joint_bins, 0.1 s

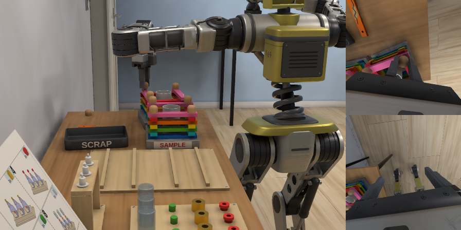R joints 103 20 -86 98 -76 97 -101, 402 -31 243, 0 0 -100, 0 -100 0, 110. L joints 113 100 -112 122 87 -93 79, 296 426 129, 0 0 -100, 83 -56 0, 25. Torso joints 378. Base. Camera -1422 656 509, 94 -19 -28, -19 -98 1

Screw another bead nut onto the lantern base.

128 128 128 128 128 128 128 255 133 128 123 128 127 128 128 0 127 128 128 128
